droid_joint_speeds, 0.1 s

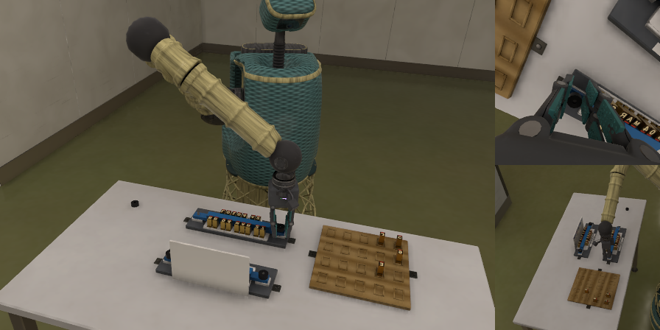R joints 135 22 46 117 123 55 70, 619 -30 935, 1 1 -100, -4 -100 -1, 25. Torso joints 544. Base. Camera 1622 -179 1703, -87 4 -49, 3 100 2

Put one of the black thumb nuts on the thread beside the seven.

[0.20, -0.14, -0.25, 0.05, 0.19, -0.23, 1.17, 0.87, 0.000, 0.000, 0.000, 0.00]
